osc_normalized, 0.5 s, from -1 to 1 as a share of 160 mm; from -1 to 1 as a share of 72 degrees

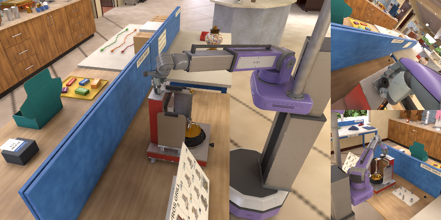R 660 326 415, 0 0 -100, 44 -90 0, 20, tips 11 29 121, 25 65 123, 4 64 122, -8 29 64, -17 31 56. Base. Camera 401 1303 1021, 18 -79 -59, -98 -21 -1

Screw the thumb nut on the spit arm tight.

[-0.002, 0.001, 0.012, 0.001, -0.003, 0.012, 0.86, -0.069, -0.147, 0.084, 0.016, 0.066, 0.023, -0.002, 0.070, 0.033, 0.000, 0.000, 0.000, 0.000, 0.000, 0.000, 0.000, 0.000, 0.000]
